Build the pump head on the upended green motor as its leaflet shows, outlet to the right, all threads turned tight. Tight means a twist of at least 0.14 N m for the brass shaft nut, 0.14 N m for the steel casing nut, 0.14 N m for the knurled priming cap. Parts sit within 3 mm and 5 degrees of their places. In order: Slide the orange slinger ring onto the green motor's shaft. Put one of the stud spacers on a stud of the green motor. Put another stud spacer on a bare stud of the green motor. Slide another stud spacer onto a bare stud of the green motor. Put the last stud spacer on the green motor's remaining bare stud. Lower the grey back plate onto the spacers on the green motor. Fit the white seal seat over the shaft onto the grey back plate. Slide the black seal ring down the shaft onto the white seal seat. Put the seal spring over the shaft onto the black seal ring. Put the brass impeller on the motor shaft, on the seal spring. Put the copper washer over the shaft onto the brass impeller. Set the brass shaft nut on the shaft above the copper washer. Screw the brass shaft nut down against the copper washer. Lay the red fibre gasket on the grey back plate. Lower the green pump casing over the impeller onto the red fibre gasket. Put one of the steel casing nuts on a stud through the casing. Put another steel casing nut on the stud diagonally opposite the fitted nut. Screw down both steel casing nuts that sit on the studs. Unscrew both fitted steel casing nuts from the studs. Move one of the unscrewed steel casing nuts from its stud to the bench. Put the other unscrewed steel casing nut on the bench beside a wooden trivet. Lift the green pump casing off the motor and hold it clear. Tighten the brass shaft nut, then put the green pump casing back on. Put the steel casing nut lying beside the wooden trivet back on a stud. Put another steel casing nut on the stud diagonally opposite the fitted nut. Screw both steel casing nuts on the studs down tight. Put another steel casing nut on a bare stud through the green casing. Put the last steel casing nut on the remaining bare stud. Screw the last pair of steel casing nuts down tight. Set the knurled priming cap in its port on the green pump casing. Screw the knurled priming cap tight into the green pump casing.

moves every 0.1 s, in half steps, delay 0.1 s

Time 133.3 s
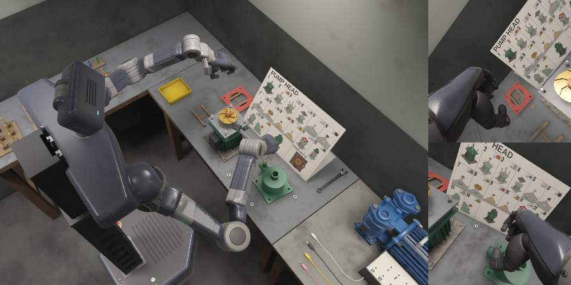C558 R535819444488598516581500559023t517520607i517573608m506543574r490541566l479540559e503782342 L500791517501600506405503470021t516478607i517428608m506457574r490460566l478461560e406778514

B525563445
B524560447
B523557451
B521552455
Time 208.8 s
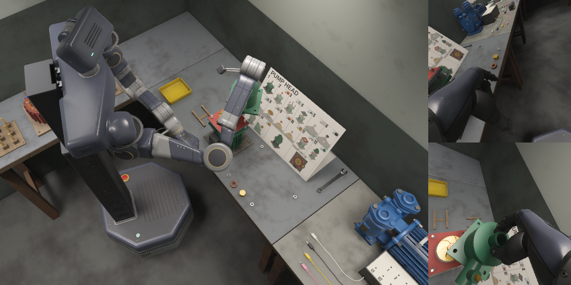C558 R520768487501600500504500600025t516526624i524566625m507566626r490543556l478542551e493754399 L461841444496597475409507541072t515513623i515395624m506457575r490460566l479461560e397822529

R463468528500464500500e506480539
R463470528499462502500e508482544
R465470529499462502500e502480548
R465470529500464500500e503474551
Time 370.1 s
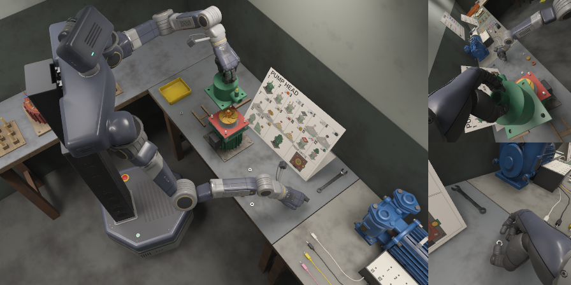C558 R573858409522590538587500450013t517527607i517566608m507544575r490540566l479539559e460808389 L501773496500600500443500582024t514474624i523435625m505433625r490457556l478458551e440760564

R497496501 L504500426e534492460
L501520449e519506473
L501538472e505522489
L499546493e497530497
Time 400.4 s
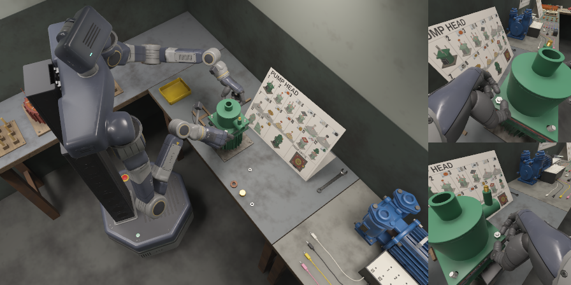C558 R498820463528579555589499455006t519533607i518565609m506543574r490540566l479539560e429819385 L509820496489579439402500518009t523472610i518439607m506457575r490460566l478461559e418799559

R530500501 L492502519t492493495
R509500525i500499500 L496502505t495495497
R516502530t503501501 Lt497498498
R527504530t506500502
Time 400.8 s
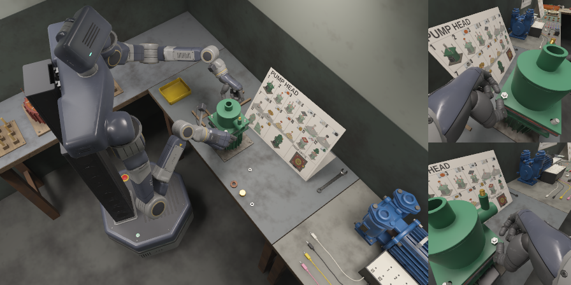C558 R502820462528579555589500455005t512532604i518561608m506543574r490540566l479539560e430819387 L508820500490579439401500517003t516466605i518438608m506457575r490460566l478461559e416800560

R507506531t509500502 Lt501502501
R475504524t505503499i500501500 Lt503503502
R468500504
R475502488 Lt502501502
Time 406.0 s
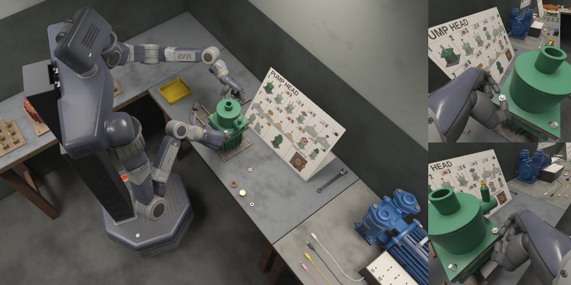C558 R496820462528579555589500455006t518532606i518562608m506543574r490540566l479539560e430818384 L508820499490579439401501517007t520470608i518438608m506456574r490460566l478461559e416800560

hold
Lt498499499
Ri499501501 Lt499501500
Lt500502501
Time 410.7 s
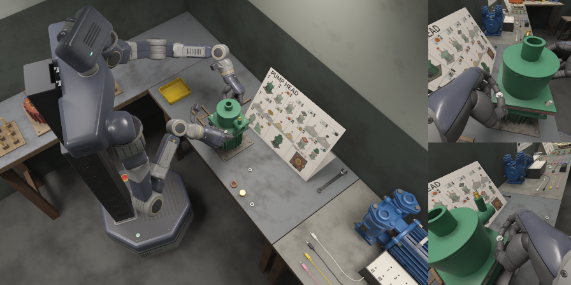C558 R502820464549567556576500435002t516536605i519559609m506545563r490541557l478542551e425821390 L506820498471582450414501551001t520464606i518440607m506455563r490457556l478458551e426793560

R498502499500530500500 L500500494502540501500
R499502497500514500500 L499500493502540501500
R499502497 L498500495500530500500
hold
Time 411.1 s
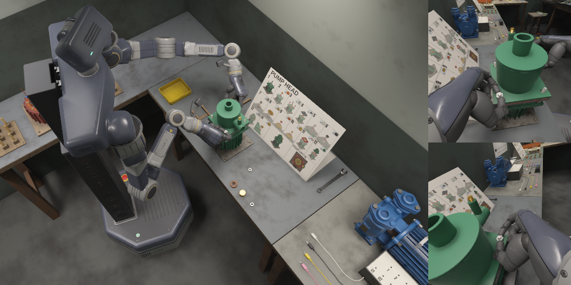C558 R502820464559567545561499421002t516536605i518559609m506545563r490543556l478542551e419824404 L506821498458582461432500574001t521464606i518440607m506455563r490457556l478458551e437786554

hold
R499502497500502500500t506521488i505477481 Lt500477483i505520486
Rt503510495i502487492 Lt499488493i502511495
Rt500499500i500499500 Lt500501500i500501500
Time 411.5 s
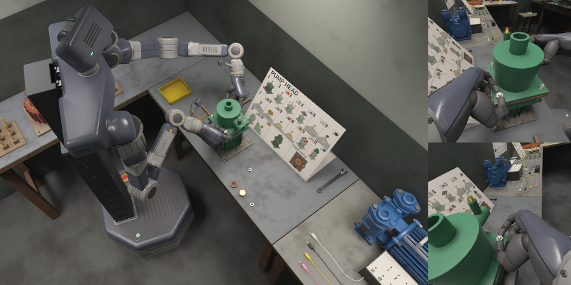C558 R502820464559567545561499421002t516536605i519559609m506545563r490543556l478542551e418824405 L506821498456582463437501577001t521464606i518440607m506455563r490457556l478458551e439785553

Rt500498500i500502500 Lt500502500i500499500
Rt500497500i500503500 Lt501503500i500497500
Rt500496500i500505500 L497500497t500503500i499495500
Rt500494502i500507500m500499503r500498502l500499502 Lt500503500
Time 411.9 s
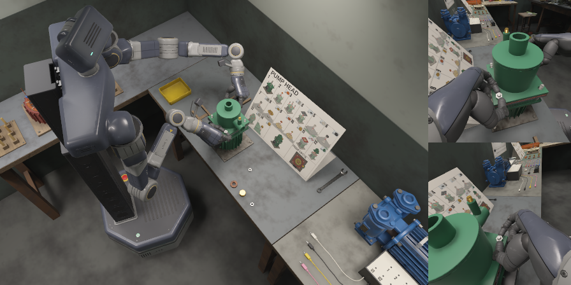C558 R502820464559567544560499420004t516534605i518560609m506545563r490543556l478542551e418824405 L506821498456582463437501578004t520466607i518439607m506455563r490457556l478458551e439785553

Rt500494502i499506499m500499506r500499504 Li499497500
Rt501495502m500500506r500497505l501498505
Rt500496501i499500499m500500506r500499506l500499504 Li500498500
Rt500497501i500498500m500499505l500500503
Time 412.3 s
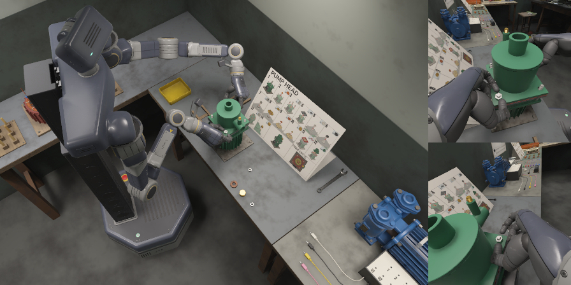C558 R502820464559567544560499420013t517528606i517567608m506544569r490541560l478540554e418824405 L506821497456582463437501578009t521469607i518435607m506455563r490457556l478458551e439785553

R500500500500490500500r500501503l500500502 L497500501500490500500
R500500500500476500500r500500502 L497500501500474500500e469516524
R499500497500466500500t499501501m500500501r500500502l501499503 L497500501500464500500i499500501
R499500497500462500500t499504499i501495498m500501500r500500501l501499501 L496498500500460500500i499501501
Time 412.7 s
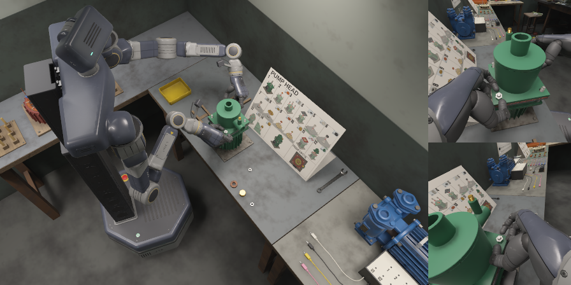C558 R502820464555567549567500425014t518526606i517566608m506543573r490541565l478540558e422823399 L506821497459582460430501572010t521470607i518434606m506455563r490457556l478458551e436787555

R499500497500462500500t500509497i502491496m500500497r500500497l501500498 L496500500500460500500
R500500500500462500500t500510496i502489495r500500497 L497500501500460500500i500501500
R498500504500462500500t500506497i502491496m500500497r500500497l501500497 L497502501500462500500
R497498503500462500500t499505498i501492497m500500497r500500497l500500498 L495502502500462500500e462518515
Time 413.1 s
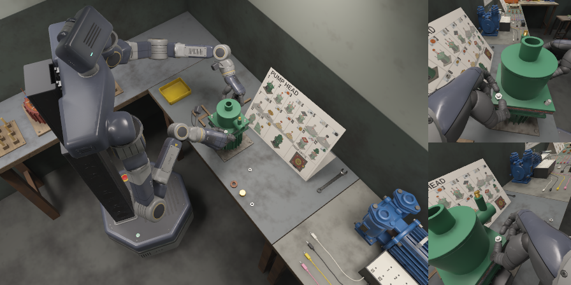C558 R502820464537567564587500450007t519531605i518563606m506543571r490540563l479540557e431814376 L507820497475582448410500544009t521470607i518435607m506455563r490457556l478458551e423795560

R500498500500464500500t499495502i499506503m500500502r500500502l500500502 L495500502500460500500
R500498500500464500500t498494502i498507503m500500502r500500504l500500502 L496500500500460500500
R500500500500464500500i498507503m500500502r500500504 L496500500499462502500
R501502498500462500500t499496501i499505502m500500502l500500502 L496500500499462502500
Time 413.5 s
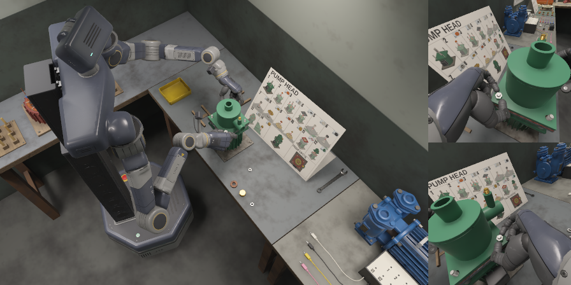C558 R501820465520568571596500473009t518530606i518563607m506543571r490540564l479539557e435806366 L507821497489582444402501520009t521470607i518435607m506455563r490457556l478458551e417798562

R501502498502462501500t499498501i499504502e545414443 L496500500500462500500
R501502498502464501500m500500502 L498500499500462500500
R503502499500474500500t500501500 L498500499500460500500i500499500
Ri499501501 L496502500500460500500t499501500i500501500m500501505r500501502l500501501
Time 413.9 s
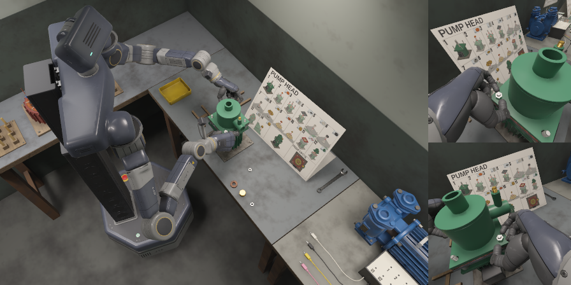C558 R500820464498567574600500503014t517527607i517567608m506543574r490540566l479539559e446785353 L507821497508582443401500487009t521470607i518435607m506455563r490457556l478458551e410804559

R500502500500498500500t501502499 L496500500500470500500
Ri500500501 L497500501l500501501
Li500500501r500500502l501500502
Lt499500500m500500503r500501504l501501504
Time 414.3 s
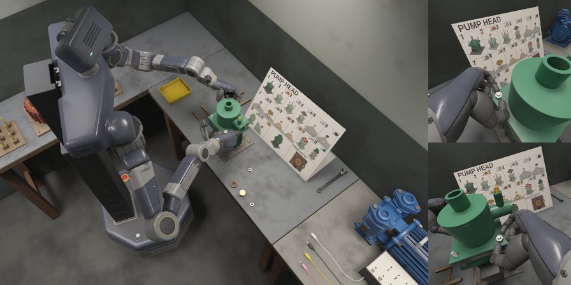C558 R501820464496567574600500506012t517528606i517567608m506543574r490540566l479539559e446785352 L507821497517581445404500471009t520470607i518436607m506456568r490458557l478459552e409807556

Ri500499500 Lt498495500i501504501m500500507r500502508l501502507
Li500504501
Li500505501l500500503
Lt499498500i499500500
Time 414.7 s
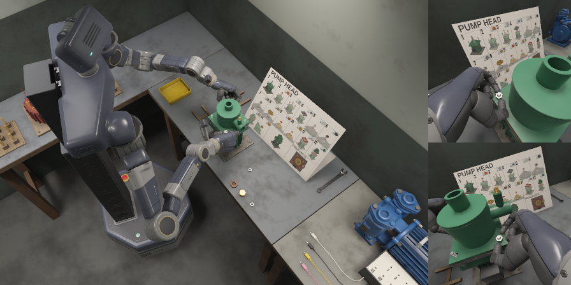C558 R501820464496567574600500506011t518529606i517566608m506543574r490540566l479539559e446785352 L507820497517582445404501471004t519467607i518439608m506456574r490460565l479461559e409807556

Lt499500500i500499500
Lt500492495i502510494m500500498r500500499l500500499
Ri500499500 Lt502483489i504519488m500500497r500500497l501500497
Lt503478485i506524483m500500497
R496502500500508500500 Lm500500497r500500497l501499497
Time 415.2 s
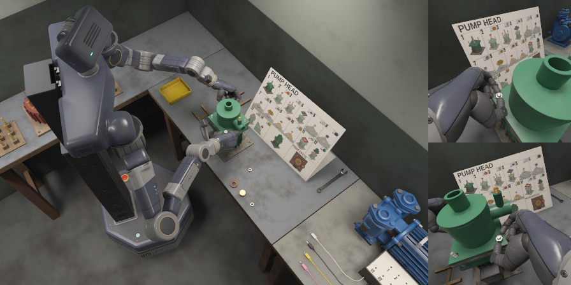C558 R501820464496567574600500506011t518529606i518566608m506543574r490540566l479539559e446785352 L507821497517582445404501471001t518465606i519441607m506456572r490460564l479461557e409807556

R496502500500522500500 Lt503476484i506524483m500500497r500500497
R496502500499532502500i499499499e455584542 L496500498500506500500t503476483m500500497r500500497l500500498e506490511
R496502500499536502500 L498500499500516500500i506525482m500500497r500500497l500500498
R497502501500536500500 L498502499499522502500
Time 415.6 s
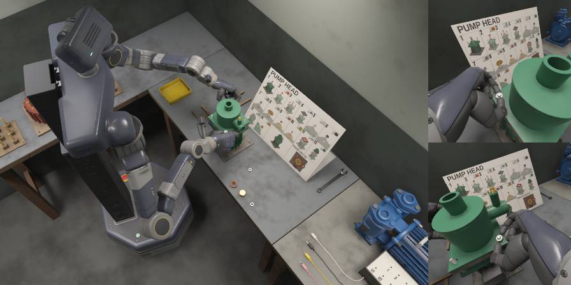C558 R501820464508567574599500489010t518529606i518565607m506543574r490540566l479539559e440795357 L507820497516582445404501474001t518464606i518441608m506456568r490460560l479460555e409806557

R497502501500536500500 L498500499499522502500m500500497r500499497l500499498
R497500501500530500500i499500501e480546550 L499500497500520500500t501479484i505523484m500500497l500499498
R497500501500522500500 L497500497500516500500t502476482i506524482m500500497
R497500501500516500500i499501501 L497500497500512500500m500499498r500499499l500499499
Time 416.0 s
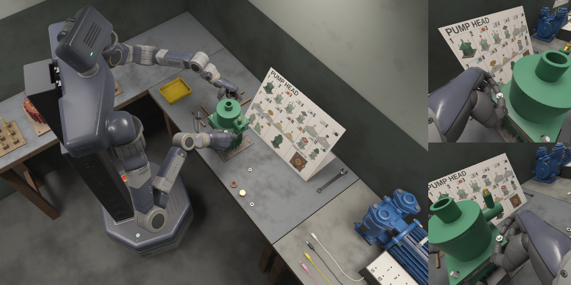C558 R501820465525567570594500466010t518529606i518564607m506543574r490540566l479539559e432809368 L507820498507582443401501488001t520465607i518441608m506456565r490459557l478459552e411802560

R496500498500514500500 L497500497500512500500l500499499
R496500498500514500500 L497500497500512500500m500499499r499499499
R498502499500514500500 L497500497499512502500
R498502499500514500500 L497500497499512502500
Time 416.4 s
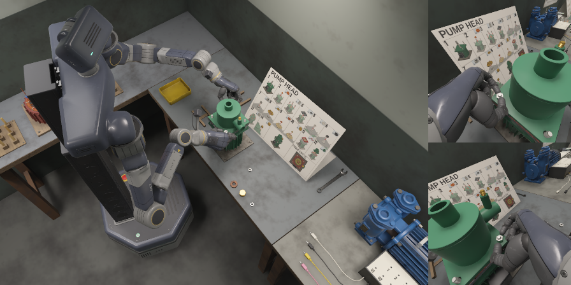C558 R501820464533567567590500456010t518529606i518565608m506543574r490540566l479539559e430813374 L507820498503582443400501496001t520465607i518441608m506455563r490458556l478458551e412801561

R498500499500514500500 L497500497500512500500
R496500498500514500500 L497500497500512500500
R496500498500514500500i499501500 L497500497499512502500
R498500499500514500500 L497500497499512502500
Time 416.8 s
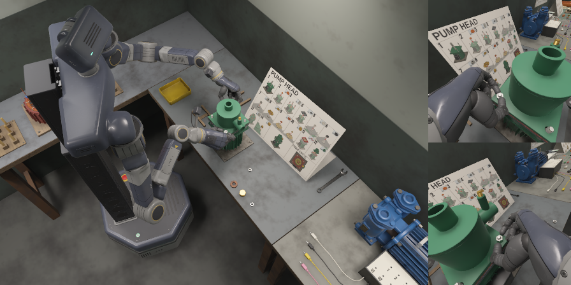C558 R501820464540567562584500446011t518529606i517565608m506543574r490540566l479539559e428817381 L507820498498582442400501505002t521465607i518441608m506455563r490458556l478458551e413799562

R497500501500514500500i499501500 L495500496500512500500
R498500499500514500500i499501501 L495500496500512500500
R498500499500514500500 L495500496501512503500
R498500499500514500500 L495500496501512503500
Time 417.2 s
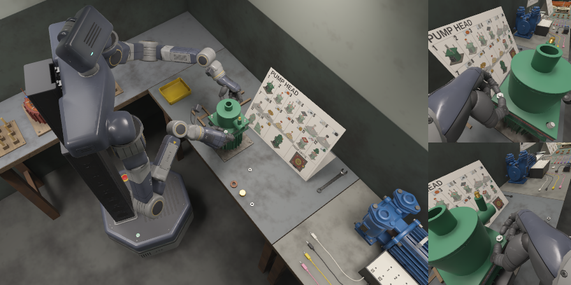C558 R502820464546567558579500439011t518529606i517565608m506543574r490540566l479539559e427819386 L507820498494582443401501512002t521465607i518441608m506455563r490458556l478458551e414798562

R497500501500514500500 L495500496499512502500e511488505
R498502499500510500500 L495500496499512502500
L495500496500512500500t499476481r500499499
L495500496500510500500
